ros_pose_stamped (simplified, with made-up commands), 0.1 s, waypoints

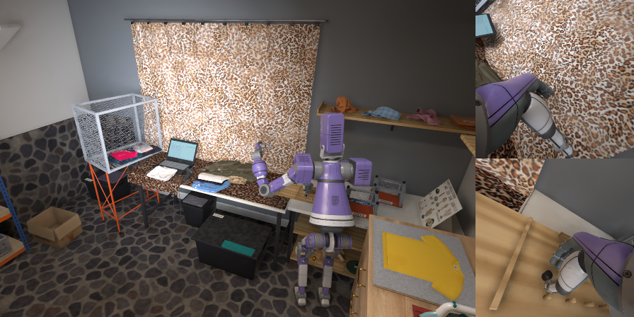R 412 56 44, -1 -1 -100, 79 -61 0, 32, tips 15 23 124, 23 70 125, 6 70 125, -10 40 66. L 560 412 422, 67 -74 -2, -74 -67 0, 96, tips 15 12 123, 21 -106 124, 4 -106 125, -13 -107 122. Base. Camera -1641 557 1340, 90 4 -43, 4 -100 1
right_pose: {position: {x: 0.4123, y: 0.0561, z: 0.0442}, orientation: {x: 0.897, y: 0.442, z: -0.004, w: 0.001}}
right_gripper: {position: 0.0317}
right_thumb: {thumb_x: 0.0154, thumb_y: 0.0235, thumb_z: 0.1245}
right_index: {index_x: 0.0234, index_y: 0.0701, index_z: 0.1253}
right_middle: {middle_x: 0.0062, middle_y: 0.0702, middle_z: 0.1251}
right_ring: {ring_x: -0.0100, ring_y: 0.0400, ring_z: 0.0659}
left_pose: {position: {x: 0.5595, y: 0.4117, z: 0.4221}, orientation: {x: 0.652, y: -0.290, z: 0.639, w: 0.286}}
left_gripper: {position: 0.0960}
left_thumb: {thumb_x: 0.0151, thumb_y: 0.0120, thumb_z: 0.1231}
left_index: {index_x: 0.0211, index_y: -0.1057, index_z: 0.1242}
left_middle: {middle_x: 0.0040, middle_y: -0.1062, middle_z: 0.1253}
left_ring: {ring_x: -0.0125, ring_y: -0.1069, ring_z: 0.1215}
base: {forward: 0.0000, left: 0.0000, turn_left: 0.000}

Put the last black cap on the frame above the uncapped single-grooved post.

right_pose: {position: {x: 0.4127, y: 0.0568, z: 0.0269}, orientation: {x: 0.898, y: 0.439, z: -0.004, w: 0.000}}
right_gripper: {position: 0.0323}
right_thumb: {thumb_x: 0.0160, thumb_y: 0.0237, thumb_z: 0.1245}
right_middle: {middle_x: 0.0061, middle_y: 0.0701, middle_z: 0.1251}
right_ring: {ring_x: -0.0100, ring_y: 0.0407, ring_z: 0.0656}
left_pose: {position: {x: 0.5590, y: 0.4113, z: 0.4227}, orientation: {x: 0.652, y: -0.289, z: 0.640, w: 0.287}}
base: {forward: -0.0003, left: 0.0003, turn_left: 0.000}
